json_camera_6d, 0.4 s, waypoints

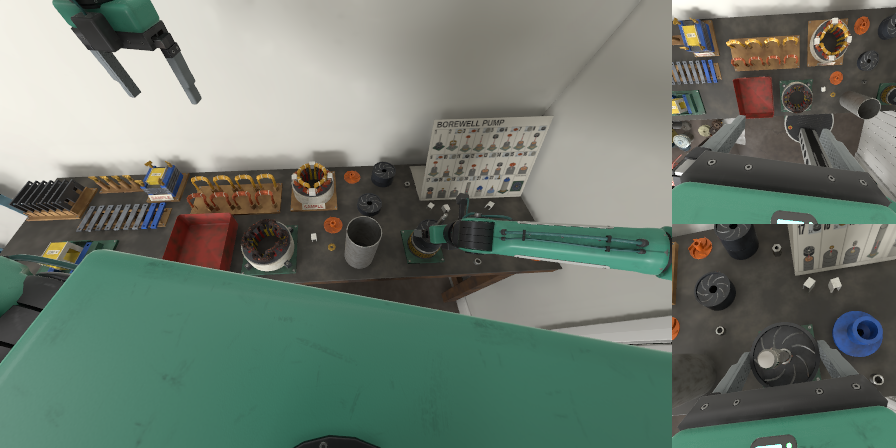R 311 24 719, -4 -1 100, 100 -8 4, 95. L -307 -233 394, 0 50 86, 98 15 -9, 110. Base. Camera 749, 0 -50 -86
{"right": {"position": [0.311, 0.024, 0.719], "rotation": [-0.079, -0.997, -0.011, 0.996, -0.080, 0.041], "gripper": 0.095}, "left": {"position": [-0.307, -0.233, 0.394], "rotation": [0.176, -0.850, 0.496, 0.984, 0.151, -0.091], "gripper": 0.110}, "base": [0.000, 0.000, 0.000]}

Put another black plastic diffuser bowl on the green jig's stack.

{"right": {"position": [0.311, 0.024, 0.719], "rotation": [-0.079, -0.997, -0.011, 0.996, -0.079, 0.041], "gripper": 0.106}, "left": {"position": [-0.307, -0.233, 0.395], "rotation": [0.176, -0.851, 0.495, 0.984, 0.151, -0.090], "gripper": 0.110}, "base": [0.000, 0.000, 0.000]}
